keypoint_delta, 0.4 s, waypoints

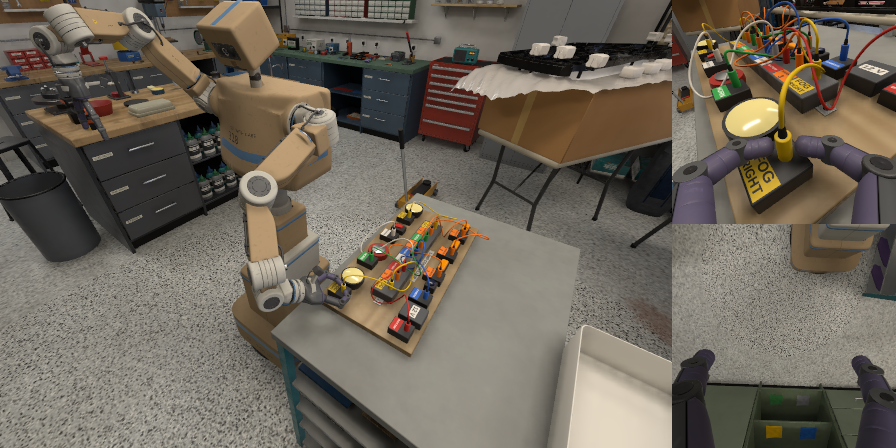R -739 326 907, -1 100 -2, 80 0 -60, 126, tips 0 -74 146, 0 74 147. L 31 667 580, 83 38 41, 42 7 -91, 16, tips 0 17 130, 0 -16 131. Base. Camera 1551, 0 60 80, 100 0 0

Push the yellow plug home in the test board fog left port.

Ri500500500 L501500500504500491495499510t500505500i500494500 B500500500
